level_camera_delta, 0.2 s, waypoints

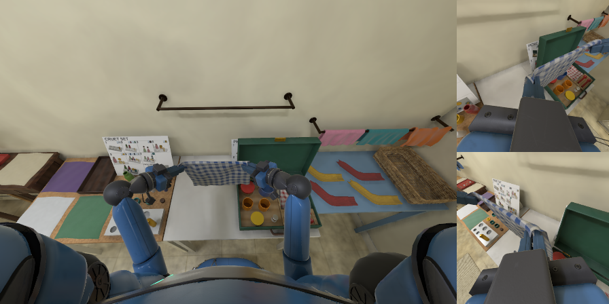R 74 535 349, -63 45 63, 71 -1 71, 8. L -198 537 339, 58 46 67, 76 0 -65, 2. Base. Head 0 50. Camera 982, 0 78 62, 100 0 0

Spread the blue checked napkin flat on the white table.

R501500500500500500496 L501500501500500500499 B495546505 E499500
